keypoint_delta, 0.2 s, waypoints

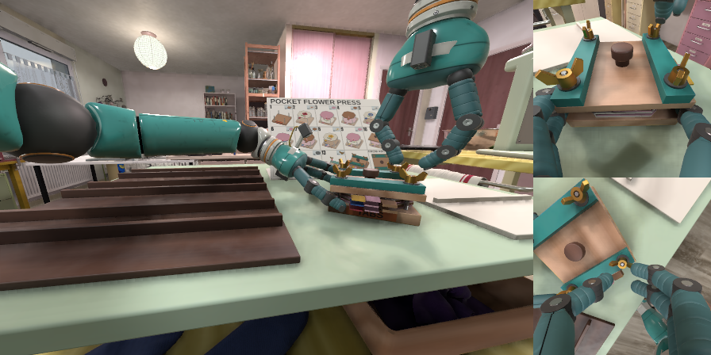R 200 25 244, -1 100 0, 60 0 -80, 20, tips 0 -19 145, 12 18 146, -12 18 147. L 144 102 331, 82 43 -39, -46 6 -89, 117, tips 0 68 146, 12 -67 146, -12 -65 148. Base. Camera 925, 0 23 97, 100 0 0

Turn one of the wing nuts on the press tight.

R500501500496500504502500497t500500500i500501501m500500500 L500502500507501514493500488t500464503i500514503m500536502 B500500500
